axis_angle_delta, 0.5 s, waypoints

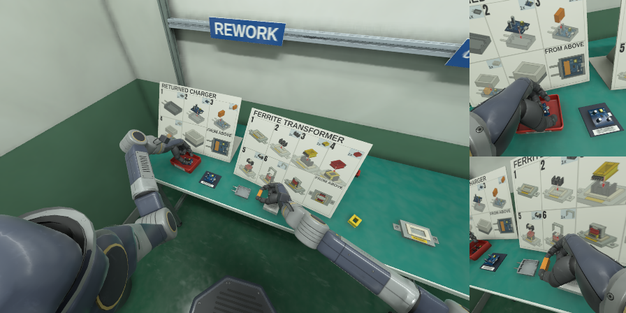R 457 2 55, 17 75 -64, 98 -22 0, 14, tips 16 27 124, 16 67 125, 7 45 63, -10 43 56, -22 42 51. L 554 345 59, -1 -48 -88, -100 2 0, 19, tips 15 -23 124, 15 -71 126, 6 -43 74, -10 -40 66, -22 -39 60. Base. Head 14 48. Camera 110 20 642, 65 16 -75, 24 -97 0

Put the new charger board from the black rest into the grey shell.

right position: 0.0 -0.1 0.0; rotation: 0.45 0.18 0.88 0.9; gripper: 0.0; thumb: 0.0 1.1 -0.3; index: 0.1 -1.0 -0.2; middle: 0.0 0.0 0.0; ring: 0.0 0.0 0.0; little: 0.0 0.0 0.0
left position: -4.0 -8.0 -0.8; rotation: -0.75 0.05 -0.66 14.3; gripper: 1.9; thumb: 0.0 0.0 0.0; index: 0.0 0.0 0.0; middle: 0.0 0.0 0.0; ring: 0.0 0.0 -0.1; little: 0.0 0.0 0.0
base: 0.0 0.0 0.0
head: -0.1 0.0
